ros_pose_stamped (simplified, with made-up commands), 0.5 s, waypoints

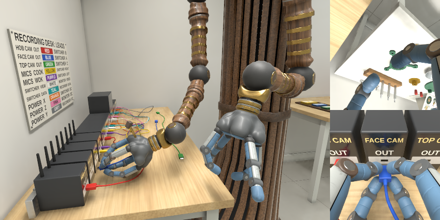R 707 -43 59, 84 -40 -38, -55 -53 -65, 19, tips 0 -19 179, 19 -1 179, 0 19 179, -19 1 179. L 501 328 130, 42 0 -91, -78 50 -36, 32, tips 0 26 163, 144 0 160, 0 -26 163, -146 0 158. Base. Camera 885 628 436, -53 -81 -25, -83 56 -3
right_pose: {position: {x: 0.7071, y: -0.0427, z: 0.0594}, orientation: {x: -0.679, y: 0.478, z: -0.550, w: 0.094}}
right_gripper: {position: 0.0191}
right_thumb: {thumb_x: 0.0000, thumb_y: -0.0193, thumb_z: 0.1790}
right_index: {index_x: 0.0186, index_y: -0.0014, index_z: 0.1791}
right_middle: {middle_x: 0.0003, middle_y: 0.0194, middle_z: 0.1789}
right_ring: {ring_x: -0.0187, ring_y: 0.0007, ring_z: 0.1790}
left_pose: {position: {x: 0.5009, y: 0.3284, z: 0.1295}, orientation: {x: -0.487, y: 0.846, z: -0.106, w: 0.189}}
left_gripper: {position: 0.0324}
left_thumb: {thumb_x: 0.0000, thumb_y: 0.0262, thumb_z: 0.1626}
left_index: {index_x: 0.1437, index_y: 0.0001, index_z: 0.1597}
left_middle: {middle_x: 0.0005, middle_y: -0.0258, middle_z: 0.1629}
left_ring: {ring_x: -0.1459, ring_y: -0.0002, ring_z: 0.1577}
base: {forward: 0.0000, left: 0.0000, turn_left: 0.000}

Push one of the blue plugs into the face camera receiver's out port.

right_pose: {position: {x: 0.7221, y: -0.0479, z: 0.0528}, orientation: {x: -0.670, y: 0.481, z: -0.560, w: 0.076}}
right_gripper: {position: 0.0042}
right_thumb: {thumb_x: 0.0000, thumb_y: -0.0150, thumb_z: 0.1768}
right_index: {index_x: 0.0121, index_y: -0.0001, index_z: 0.1762}
right_middle: {middle_x: 0.0001, middle_y: 0.0135, middle_z: 0.1763}
right_ring: {ring_x: -0.0120, ring_y: -0.0004, ring_z: 0.1757}
left_pose: {position: {x: 0.5009, y: 0.3285, z: 0.1295}, orientation: {x: -0.487, y: 0.846, z: -0.106, w: 0.189}}
left_gripper: {position: 0.0327}
left_thumb: {thumb_x: 0.0000, thumb_y: 0.0267, thumb_z: 0.1619}
left_index: {index_x: 0.1463, index_y: 0.0001, index_z: 0.1571}
left_middle: {middle_x: 0.0005, middle_y: -0.0256, middle_z: 0.1621}
left_ring: {ring_x: -0.1455, ring_y: -0.0002, ring_z: 0.1582}
